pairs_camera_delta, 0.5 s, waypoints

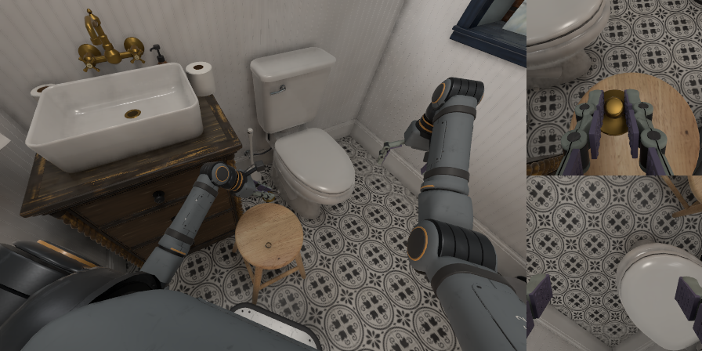R 403 -24 621, 0 62 78, -94 -27 21, 106. L 15 60 747, 65 28 70, 33 73 -60, 19. Camera 1306, 0 -62 -79

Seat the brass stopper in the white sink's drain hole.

R: position x=+0 y=+0 z=+0 rotation rx=+0.1 ry=+0.1 rz=-0.1 | L: position x=-82 y=-159 z=-110 rotation rx=+1.0 ry=-3.8 rz=-1.8 grip=-6
